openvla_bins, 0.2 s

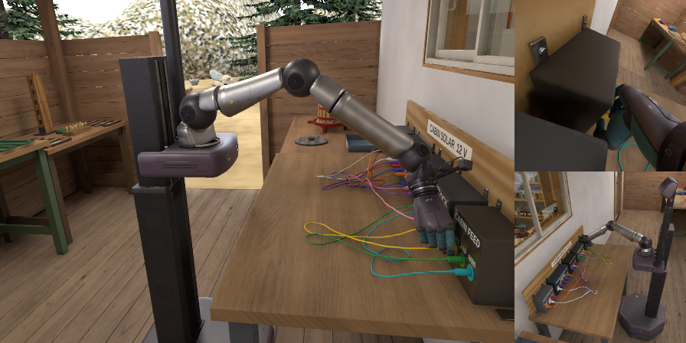R 445 187 843, 32 92 23, -26 32 -91, 6, tips 15 33 106, 18 63 108, 7 44 63, -10 43 56, -22 42 51. Base. Camera 1309, -5 -95 -32

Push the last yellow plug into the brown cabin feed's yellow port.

121 120 126 128 128 128 19 128 128 128 128 129 128 128 128 128 128 128 128 128 128 128 128 128 128
